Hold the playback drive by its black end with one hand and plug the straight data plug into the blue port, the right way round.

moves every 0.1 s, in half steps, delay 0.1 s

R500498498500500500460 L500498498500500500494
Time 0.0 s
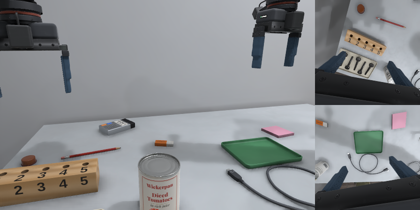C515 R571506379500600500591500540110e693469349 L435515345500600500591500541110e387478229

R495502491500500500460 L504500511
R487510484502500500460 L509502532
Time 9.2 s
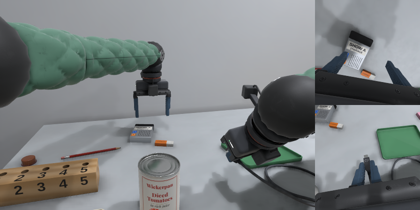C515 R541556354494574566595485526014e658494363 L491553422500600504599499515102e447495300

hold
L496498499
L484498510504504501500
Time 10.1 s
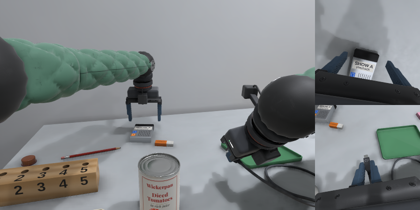C515 R541556354494574566595485526014e658494363 L482564431501598519600500495102e445501298

L498532500504502501500e521526508
L503520496e523522510
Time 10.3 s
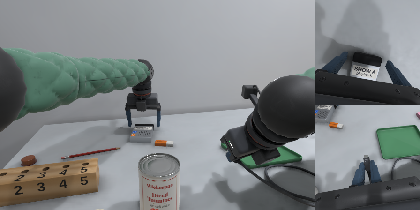C515 R541556354494574566595485526014e659494363 L482567431501598520600500495102e445502298

L501512496500500500460e523516508
L498504498500500500460
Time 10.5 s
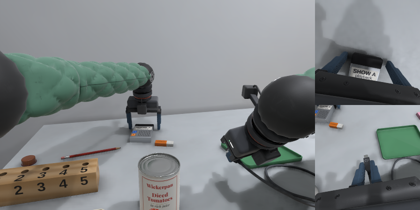C515 R541555354494574566595485526014e659494363 L482570431501598521600500494102e446504298

L498498498500500500460
L501496496500500500460
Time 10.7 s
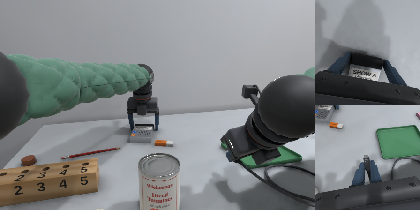C515 R541556354494574566595485526014e658494363 L482570431501598521600500494074e446504298

L501496496500500500490
L498496498500500500490
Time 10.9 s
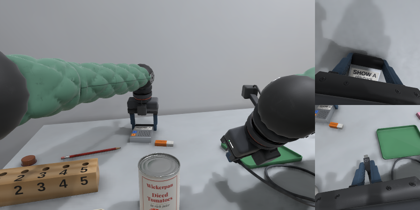C515 R541556354494574566595485526014e658494363 L482570431501598521600500494074e446504298

L498496498500500500490
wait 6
L499494496
L499492494
hold
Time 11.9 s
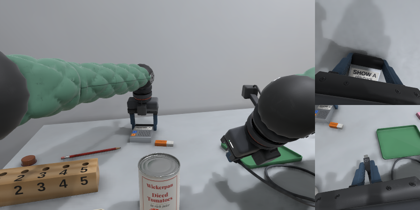C515 R541556354494574566595485526014e658494363 L482570431501598520600500494074e446504298

hold
hold
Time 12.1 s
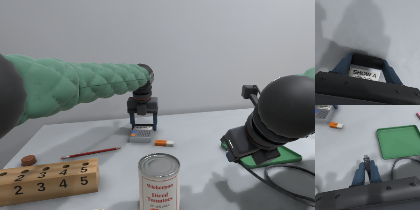C515 R541556354494574566595485526014e658494363 L482570431501598521600500494074e445504298

R498492498 L501480496
R498488498 L505466493500498500500
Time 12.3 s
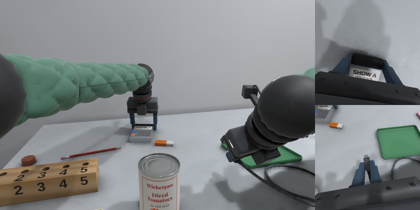C515 R541555354494574566595485526014e658494363 L482569431501598521600500494074e445504298

R497484495 L515448484498494500500
R497482495501502496500 L524440476496486499500
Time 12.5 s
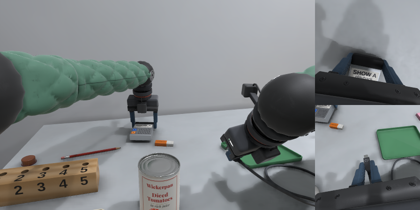C515 R541555354494574566595485526014e658494363 L483567431501598521600500495074e444503297

R495482495501504492500 L533442463492468499500e512476512
R493482495504506490500 L536454453486450498500e518482513
